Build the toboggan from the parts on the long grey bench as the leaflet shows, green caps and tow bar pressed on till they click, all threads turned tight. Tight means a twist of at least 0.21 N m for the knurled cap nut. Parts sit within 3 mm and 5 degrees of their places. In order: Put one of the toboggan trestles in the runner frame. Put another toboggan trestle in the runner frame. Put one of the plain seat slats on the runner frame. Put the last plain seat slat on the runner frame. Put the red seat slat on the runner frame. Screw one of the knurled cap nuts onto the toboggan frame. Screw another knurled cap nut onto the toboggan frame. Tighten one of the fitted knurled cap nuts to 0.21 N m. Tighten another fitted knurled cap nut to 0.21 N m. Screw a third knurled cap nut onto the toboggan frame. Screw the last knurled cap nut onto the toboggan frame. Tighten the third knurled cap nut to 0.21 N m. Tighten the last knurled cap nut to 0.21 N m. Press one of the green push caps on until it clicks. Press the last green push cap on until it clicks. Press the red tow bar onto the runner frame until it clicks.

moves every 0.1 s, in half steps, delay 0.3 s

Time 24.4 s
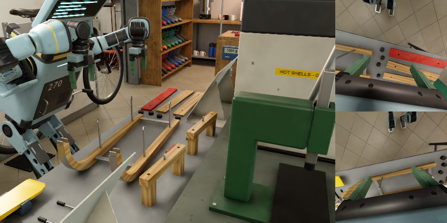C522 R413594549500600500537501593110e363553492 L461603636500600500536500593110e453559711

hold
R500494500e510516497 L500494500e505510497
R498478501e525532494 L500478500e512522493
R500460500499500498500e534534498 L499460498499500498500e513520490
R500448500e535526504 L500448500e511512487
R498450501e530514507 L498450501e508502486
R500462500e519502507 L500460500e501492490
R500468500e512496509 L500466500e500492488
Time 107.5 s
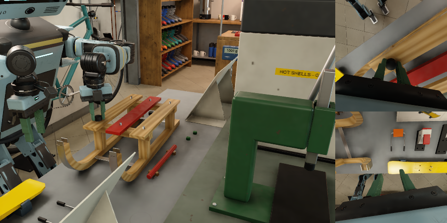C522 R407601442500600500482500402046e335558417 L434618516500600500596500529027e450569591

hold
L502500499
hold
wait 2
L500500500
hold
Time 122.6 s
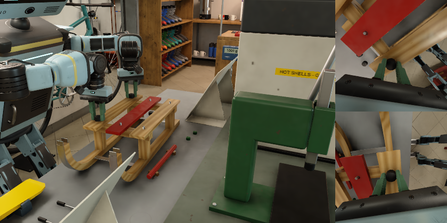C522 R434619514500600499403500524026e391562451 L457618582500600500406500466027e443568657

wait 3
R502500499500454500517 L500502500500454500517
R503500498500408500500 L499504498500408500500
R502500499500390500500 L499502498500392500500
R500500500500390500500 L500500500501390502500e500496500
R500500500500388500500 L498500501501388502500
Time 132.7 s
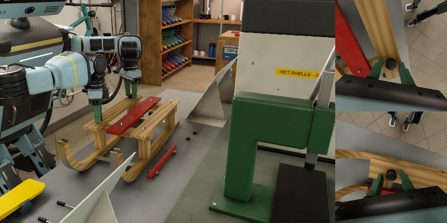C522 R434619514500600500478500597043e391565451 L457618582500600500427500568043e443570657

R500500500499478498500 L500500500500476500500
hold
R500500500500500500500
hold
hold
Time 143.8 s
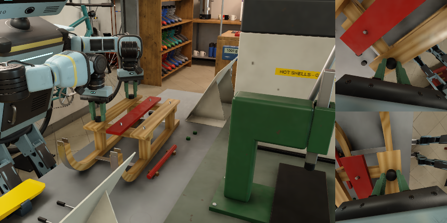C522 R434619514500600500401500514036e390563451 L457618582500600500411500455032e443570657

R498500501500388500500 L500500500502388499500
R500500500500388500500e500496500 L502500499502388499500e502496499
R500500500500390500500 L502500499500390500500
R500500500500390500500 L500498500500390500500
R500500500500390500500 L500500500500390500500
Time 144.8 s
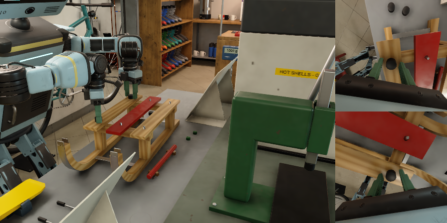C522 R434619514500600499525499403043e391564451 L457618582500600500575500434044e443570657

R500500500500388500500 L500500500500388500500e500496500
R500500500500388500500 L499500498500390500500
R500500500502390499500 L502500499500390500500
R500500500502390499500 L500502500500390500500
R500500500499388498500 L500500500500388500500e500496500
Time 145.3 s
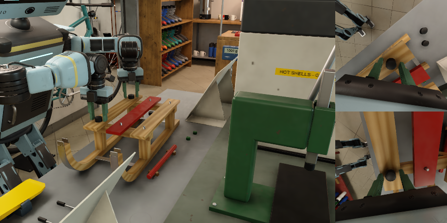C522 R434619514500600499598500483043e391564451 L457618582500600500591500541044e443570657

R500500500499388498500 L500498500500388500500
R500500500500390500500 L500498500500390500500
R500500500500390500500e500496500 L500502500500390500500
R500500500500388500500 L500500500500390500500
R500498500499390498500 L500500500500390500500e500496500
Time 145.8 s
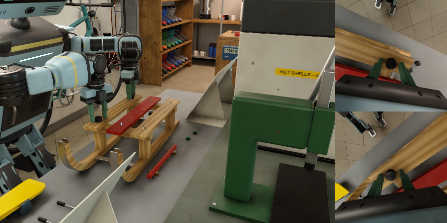C522 R434619514500600499572500569043e391565451 L457618582500600500521500598044e443570657

R500500500499390498500 L500500500500388500500
R500500500500390500500 L502498499499390498500
R500500500500396500500 L500500500500396500500
R500500500500434500500 L500500500500436500500
R500500500 L500500500500478500500
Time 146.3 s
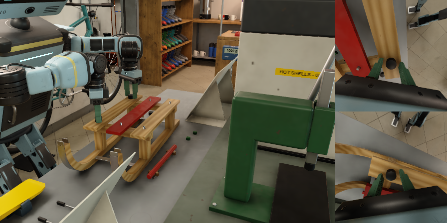C522 R434619514500600499468501595043e390565451 L457618582500600500420500560044e443570657

hold
L500500500500500500500
R500500500500508500475 L500500500500508500475
R500500500500544500500 L500500500500546500500e500494500
R500500500500582500500 L500502500500588500500
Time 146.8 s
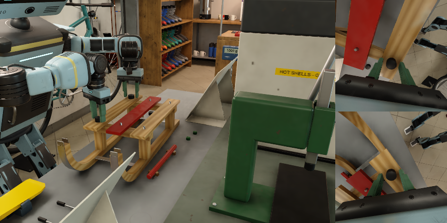C522 R434619514500600500426500568043e391565451 L457618582500600500401500515044e443571657

R502500499500600500500 L500500500500608500500
R500500500500604500500e500494500 L500500500500612500500
R500500500500604500500 L500500500500612500500
R500500500501604502500 L500500500500610500500e502494499
R500500500501604502500 L502500499500612500500
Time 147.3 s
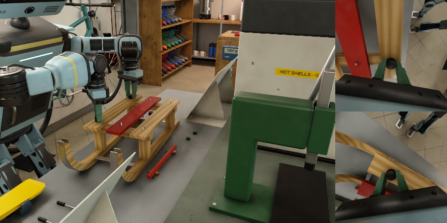C522 R434619514500600500468500595027e391565451 L457618582500600500423500564027e443571657

R501500502501604502500 L502500499500612500500
R501500502500604500500 L502500499500612500500
R501500502500604500500e501492502 L502500499500612500500e500496500
R501500502501604502500 L502500499500612500500
R501500502501604502500 L502500499500610500500
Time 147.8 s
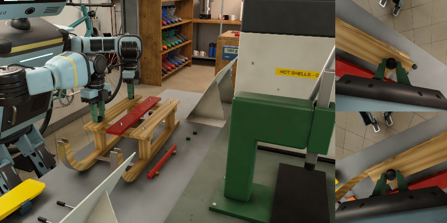C522 R434619514500600500561500579027e391565451 L457618582500600500516500599027e443570657

R501500502501604502500 L502500499500610500500
R501500502500604500500 L502500499500612500500e500496500
R502500503501606502500 L501500497500612500500
R502500503501604502500 L501500497500612500500
R504500502500604500500 L501500497500612500500
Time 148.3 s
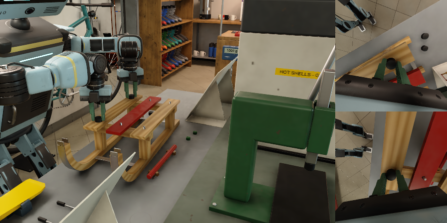C522 R434619514500600499600500495027e390564451 L457618582500600500593500536027e443571657

R504500502502598499500 L499500498500604500500e500496500
R504500502502562499500 L499500498500566500500
hold
hold
hold
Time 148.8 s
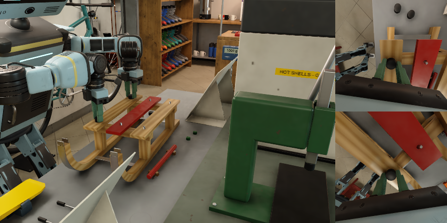C522 R434619514500600499553499415027e391564451 L457618582501600500580500439027e443570657

R504500502502536499500 L500500500498536501500
R504500502502570499500 L500502500499570503500
R503502501500582500500e500494500 L500502500501582502500
R503502501500578500500 L500502500500578500500
R500502500501550502500 L500502500500552500500
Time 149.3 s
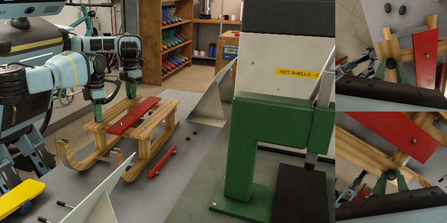C522 R434619514500600499536499407027e391564451 L457618582501600500566500424027e443570657

R500502500501522502500
hold
hold
R500500500500502500516 L500500500500502500523
hold
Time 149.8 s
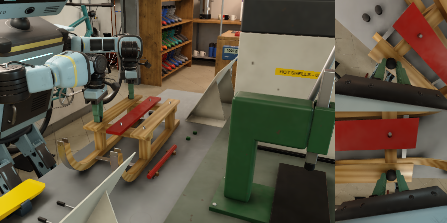C522 R434619514500600499485499401027e391563451 L457618582500600500520500402027e443571657

hold
hold
R500498500 L500496500
R499480498 L500482500
R497458492 L502464503
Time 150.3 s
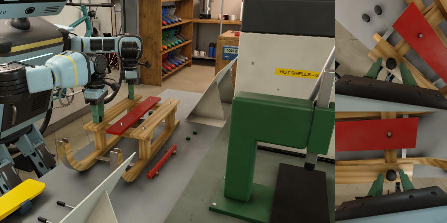C522 R434619514500600500485499401043e391564451 L457618582500600500519500402050e443571657

R491438475 L511446517500504500500e495472510
R480434453 L521442537500508500500
R472448428 L535470560500510500500
R466472408500498500500 L544510578500512500500
R464486400 L550530587500514500500
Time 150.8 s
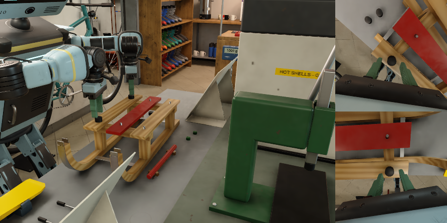C522 R433611512500600499484499401043e389559449 L458611583500600500518500402050e443567657

R463494398500500500500 L549536585500516500500
R461496397 L544546578500514500500
R461496397e414500445 L540558572502512499500
R461496397 L533574557502510499500
R463496398 L526582542499508498500e485512514
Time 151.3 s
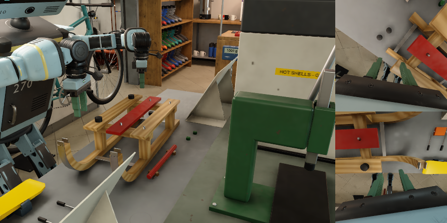C522 R424603488500600500485500401043e372557433 L470612603500600500506500400050e434568670

R464496400500498500500 L516580525
R464496400 L508570514500502500500
R467496410 L501554506
R472498425 L501536502
R481498446 L500518500
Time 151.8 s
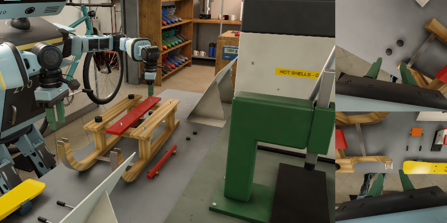C522 R415602463500600500485500401043e349559420 L477629617500600500498500400050e428572676

R487498464
R493500481
hold
R500500500
hold
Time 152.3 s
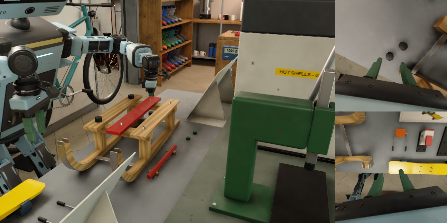C522 R407601442500600501486501401043e335561417 L478640618500600500497500400050e429574675

hold
L499518503
L497538507501498497500
L496552505
L498552504
L499544503
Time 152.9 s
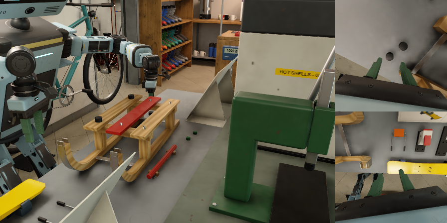C522 R406601441500600500485500401043e335561417 L478641618500600500497500400050e428574675

L501536502
L500520500
hold
hold
hold
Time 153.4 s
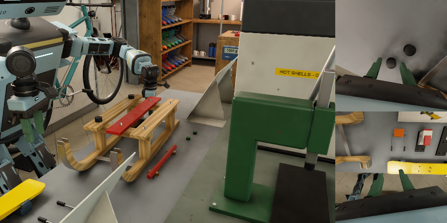C522 R406601442500600500485500401043e335561417 L478653619501600500498500400050e429578675

hold
L500500500500500500460
L500500500500500500460
L500500500500500500460
L500500500500500500466
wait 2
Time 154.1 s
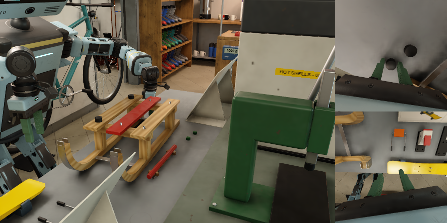C522 R406601442500600500485500401043e335561417 L478654619501600500498500400034e429578675

L500490500
L500470500
L500442500
L499416498
L499402494501496502500e499468506
L496394486501492502500
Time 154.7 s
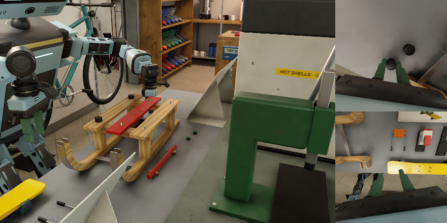C522 R406601442500600500485500401043e335561417 L478650619501600500498500400027e428577675

L494398471499486503500
L488406454498478501500
L485420441500470500500
L484438432501466502500
L483458428501464502500
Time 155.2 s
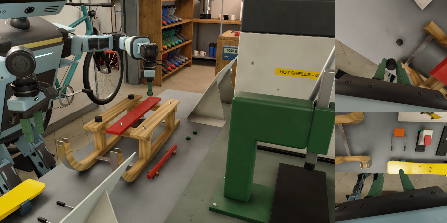C522 R406601442500600500485500401043e335561417 L476623615501600500506500400027e429570676

L483470428500462500500e537488453
L483482428500462500500e534488453
L483490428498464501500e533494451
L483496428498464501500e533498447
L483498428500462500500
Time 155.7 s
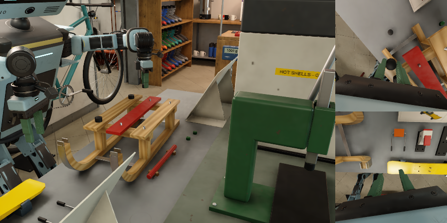C522 R406601442500600500485500401043e335561417 L472610596501600500539500408027e438567665

R502498499499500498500 L483496428500462500500
L482500429500462500500
L482500429498464501500
L482500429498464501500
L483500428500462500500
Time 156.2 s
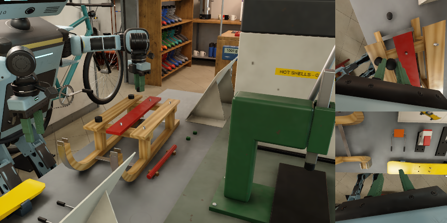C522 R406601441501600500486500401043e335561417 L467609577500600500568500427027e446566651

L484500430500464500500e516492436
L483498428500464500500e514490435
L482498429499462498500e511494434
L482500429500462500500e508498434
L484500430500464500500e504496431
